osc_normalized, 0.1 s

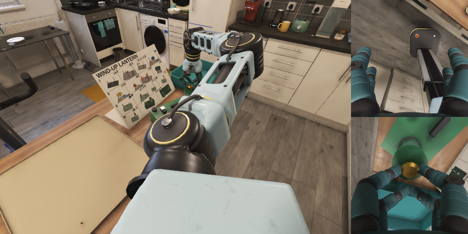R 68 -775 183, -1 -8 -100, 99 -15 1, 20, tips 18 -17 131, 19 19 131, -19 5 126, -19 -6 126. L 328 226 344, 0 0 -100, 0 -100 0, 112, tips 19 66 131, 19 -66 131, -19 -66 131, -19 66 131. Base. Head -83 44. Camera 61 -84 623, 9 -71 -69, -99 -12 0

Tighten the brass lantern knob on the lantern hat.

[-0.012, 0.007, 0.000, 0.000, 0.000, -0.165, 0.91, -0.001, -0.048, 0.021, 0.000, 0.068, 0.037, 0.000, 0.031, 0.016, 0.000, -0.031, 0.015, 0.000, 0.000, 0.000, 0.000, 0.000, 0.000, -1.00, 0.000, 0.000, 0.000, 0.000, 0.000, 0.000, 0.000, 0.000, 0.000, 0.000, 0.000, 0.000, 0.000, 0.000, 0.000, 0.000, 0.000]
